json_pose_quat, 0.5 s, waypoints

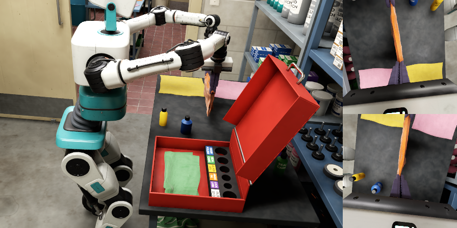R 524 2 168, 6 14 -99, 99 -10 4, 2. L 545 203 168, 3 -15 -99, -99 11 -4, 2. Base. Camera 146 -1231 780, 14 85 -51, 99 -11 9
{"right": {"position": [0.524, 0.002, 0.168], "rotation": [0.034, -0.740, -0.668, -0.069], "gripper": 0.002}, "left": {"position": [0.545, 0.203, 0.168], "rotation": [0.039, 0.666, -0.742, 0.064], "gripper": 0.002}, "base": [0.000, 0.000, 0.000]}

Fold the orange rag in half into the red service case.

{"right": {"position": [0.465, 0.008, 0.208], "rotation": [0.043, -0.742, -0.667, -0.057]}, "left": {"position": [0.485, 0.210, 0.208], "rotation": [0.021, 0.669, -0.739, 0.081], "gripper": 0.000}}
